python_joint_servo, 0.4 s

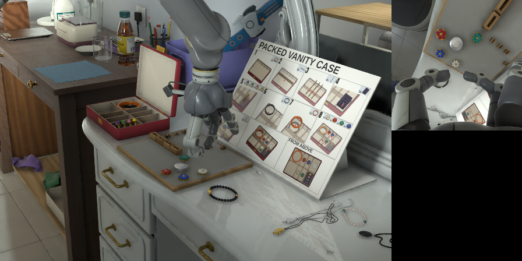R joints 9 40 13 101 -25 47 -42, 617 8 71, 0 0 -100, 77 64 0, 27, tips 0 -26 158, 30 122 159, 0 24 160, -30 125 157. Torso joints 744. Camera 101 -1038 613, 39 83 -39, 91 -42 2
arm.servo_j([0.159, 0.698, 0.222, 1.761, -0.429, 0.824, -0.738])
arm.gripper.move(0.027)
arm.move_thumb(0.000, -0.026, 0.158)
arm.move_index(0.030, 0.122, 0.159)
arm.move_middle(0.000, 0.024, 0.160)
arm.move_ring(-0.030, 0.125, 0.157)
torso.move(0.744)

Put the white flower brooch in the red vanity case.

arm.servo_j([0.146, 0.772, 0.204, 1.757, -0.426, 0.741, -0.700])
arm.move_thumb(0.000, -0.027, 0.158)
arm.move_index(0.030, 0.126, 0.156)
